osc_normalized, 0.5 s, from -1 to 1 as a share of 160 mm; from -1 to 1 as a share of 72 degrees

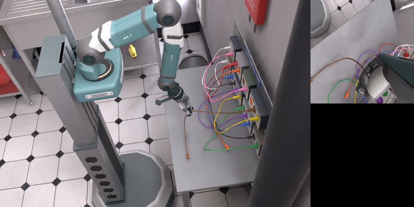R 429 -65 148, 37 -63 -68, 29 78 -56, 0, tips 17 41 107, 19 51 108, 7 45 62. Camera 326 -975 1359, -4 64 -76, 99 -9 -13

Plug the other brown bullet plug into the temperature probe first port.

[-0.034, 0.181, -0.350, 0.105, -0.002, -0.149, 0.99, -0.003, -0.015, 0.006, -0.002, 0.015, 0.003, 0.000, 0.000, 0.000]
